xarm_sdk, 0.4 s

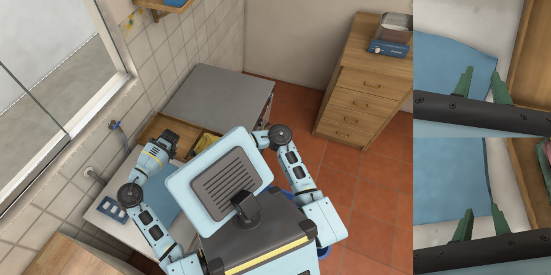R 472 99 917, 17 34 -93, 58 -80 -18, 33. L 625 215 921, 11 30 -95, 63 -76 -16, 34. Base. Camera -86 140 2023, 56 -13 -82, -35 -93 -10
right.set_servo_cartesian([471.8, 99.4, 916.9, -168.8, -19.4, 32.2])
right.set_gripper_position(254)
left.set_servo_cartesian([624.7, 215.0, 921.0, -170.2, -15.7, 37.3])
left.set_gripper_position(261)
base.move(0.0, 0.0, 0.0)

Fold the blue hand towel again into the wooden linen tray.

right.set_servo_cartesian([471.8, 100.0, 912.8, -168.7, -19.3, 32.2])
left.set_servo_cartesian([632.9, 207.3, 913.8, -168.5, -15.7, 34.9])
base.move(-0.1, 0.1, 0.0)
